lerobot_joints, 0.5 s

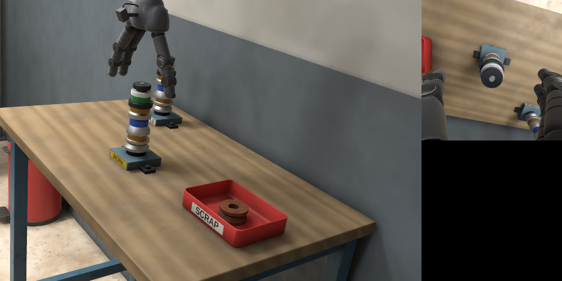R joints 133 1 -115 85 -71 45 64, 741 162 205, 0 0 -100, -31 95 0, 152, tips 0 -92 177, 15 91 178, -15 90 178. Torso joints 449. Camera 303 -885 497, 49 80 -35, 87 -47 14
{"j1.pos": 133.5, "j2.pos": 0.8, "j3.pos": -114.7, "j4.pos": 84.9, "j5.pos": -70.9, "j6.pos": 44.9, "j7.pos": 64.2, "grip.pos": 100, "thumb_x.pos": 0.0, "thumb_y.pos": -92.1, "thumb_z.pos": 177.0, "index_x.pos": 15.2, "index_y.pos": 90.8, "index_z.pos": 178.3, "middle_x.pos": -15.2, "middle_y.pos": 90.5, "middle_z.pos": 177.9, "t1.pos": 449.3}

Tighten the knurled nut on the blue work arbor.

{"j1.pos": 140.1, "j2.pos": 0.3, "j3.pos": -116.9, "j4.pos": 84.6, "j5.pos": -69.5, "j6.pos": 51.5, "j7.pos": 63.8, "grip.pos": 100, "thumb_x.pos": 0.0, "thumb_y.pos": -92.2, "thumb_z.pos": 176.6, "index_x.pos": 15.2, "index_y.pos": 90.9, "index_z.pos": 177.6, "middle_x.pos": -15.2, "middle_y.pos": 89.5, "middle_z.pos": 177.8, "t1.pos": 449.8}
